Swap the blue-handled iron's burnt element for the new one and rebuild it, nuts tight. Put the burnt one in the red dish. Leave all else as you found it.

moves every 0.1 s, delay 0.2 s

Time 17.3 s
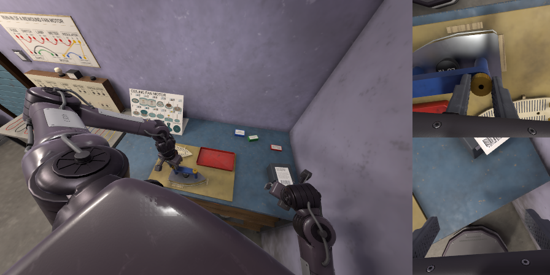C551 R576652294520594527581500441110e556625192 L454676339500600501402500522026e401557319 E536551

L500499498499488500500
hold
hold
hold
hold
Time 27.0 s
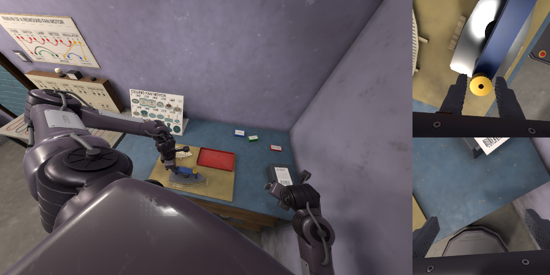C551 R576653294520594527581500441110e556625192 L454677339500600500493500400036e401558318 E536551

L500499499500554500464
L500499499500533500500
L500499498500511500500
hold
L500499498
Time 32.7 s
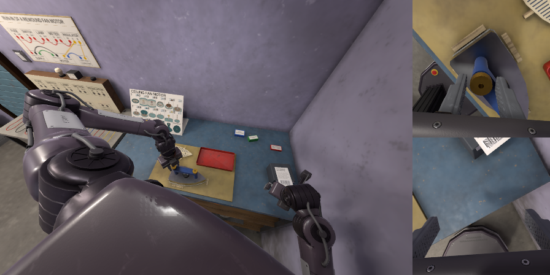C551 R576652294520594528581500441110e556625192 L454676339500600500590500543036e401558318 E536551

L500499498500557500500
L500499499501558500500
L500499499501558500500
L500499499500557501500
L500499499500557501500
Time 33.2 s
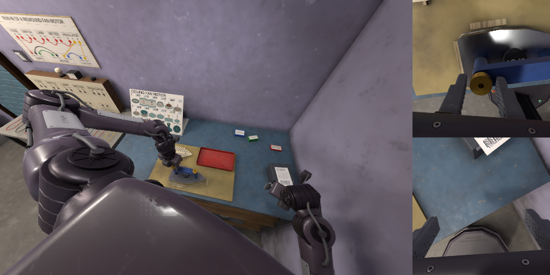C551 R576652294520594528581500441110e556625192 L454676339501600500579500439036e400558318 E536551

L501499499500558500500e501499503
L500499498500558500500
L500499499500557500500
L500500498500557500500
L501499499500554500464
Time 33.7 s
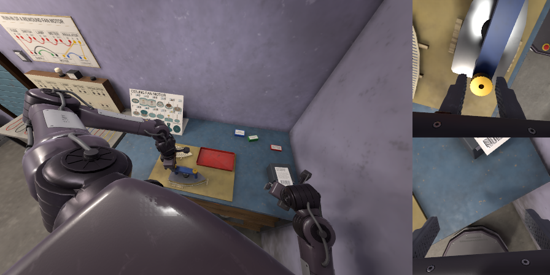C551 R576652294520594528581500441110e556625192 L454676339500600500482500402036e401557318 E536551

L500499499500533500500
L500499498500511500500
L500499498
hold
hold
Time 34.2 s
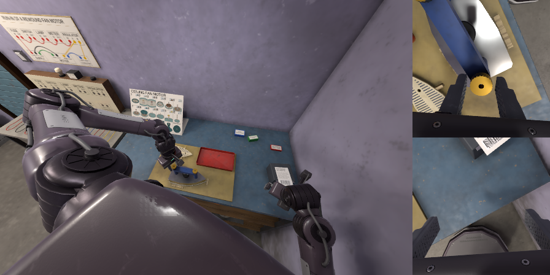C551 R576652294520594528581500441110e556625192 L454676339500600500428500431029e401557318 E536551

L500499499501496500500
L500499499500476500500
L500499499500454500500
L500499499500444500500
L500499499500443500500
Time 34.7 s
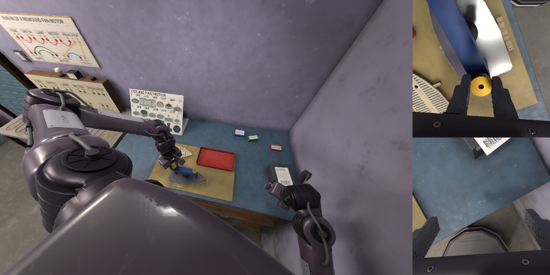C551 R576652294520594528581500441110e556625192 L454676339500600500448500415025e401557318 E536551

L500499498500443500500
L500499498500442500500
L500499498500442500500
L500499498500443500500
L500499498500443500500e501498503
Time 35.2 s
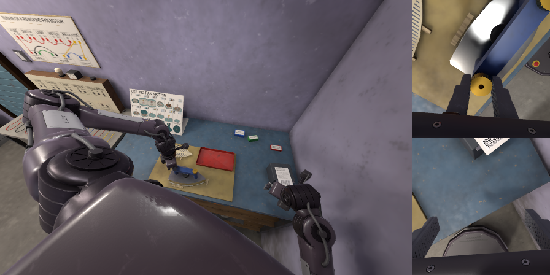C551 R576652294520594528581500441110e556625192 L454676339500600500552500415025e400558318 E536551

L500499498500442499500
L500499498500442500500
L500499498500443500500
L500499498500443499500
L500499498500442499500
